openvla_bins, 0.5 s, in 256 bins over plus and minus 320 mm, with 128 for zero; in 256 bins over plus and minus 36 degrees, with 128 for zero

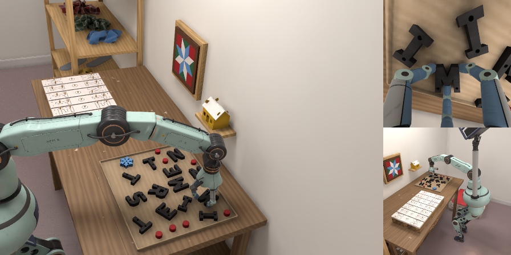R 55 270 1448, -10 81 58, -30 -58 75, 48, tips 0 -32 147, 28 17 147, -27 15 146. Base. Camera 1077, 9 -81 -58

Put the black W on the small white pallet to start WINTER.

128 113 118 128 128 128 59 128 128 128 128 127 128 128 129 128 128 128 128
